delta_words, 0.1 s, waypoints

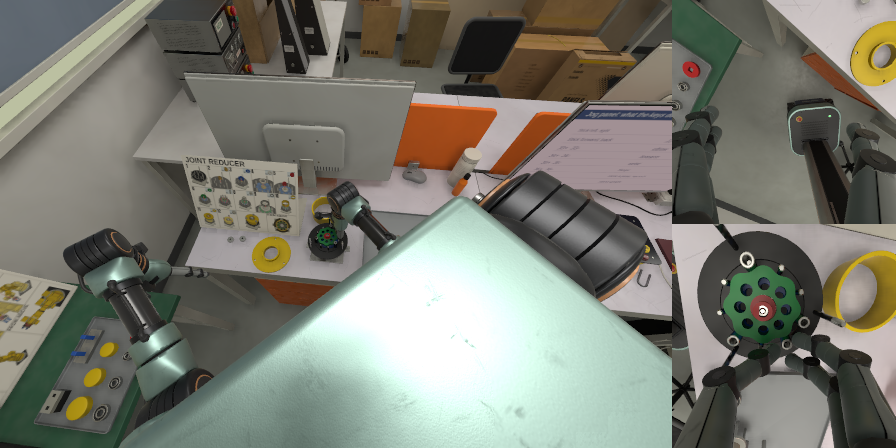R 11 771 415, -4 99 11, -7 -12 99, 7, tips 0 -12 146, 12 17 147, -12 8 145. L -430 643 171, 0 100 0, 88 0 47, 126, tips 0 75 145, 12 -74 147, -12 -74 147. Base. Camera 886, 0 87 49, 100 0 0

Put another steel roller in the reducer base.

R right 0 cw 1 open 9t500494500i500499500m500507502 L right 1 tipaway 1 B500500500
